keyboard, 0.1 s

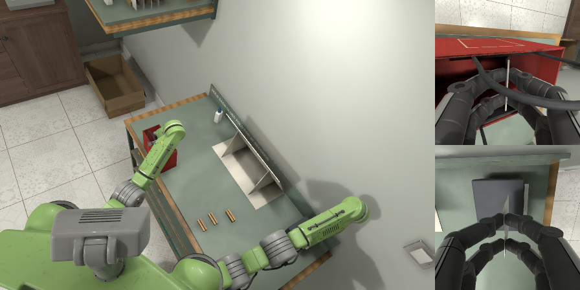R 605 1107 395, -4 100 6, 54 7 -84, 0, tips 19 -9 146, 18 3 146, -18 2 146, -18 -9 146. L -105 1144 805, -28 87 41, -50 -49 71, 0, tips 19 6 147, 18 -7 146, -18 -8 146, -18 5 147. Base. Camera 2108, 12 81 57, 99 -15 0

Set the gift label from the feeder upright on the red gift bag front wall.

L> thumb 0 4 2 index 0 -6 3 middle 0 -6 2 ring 0 6 2
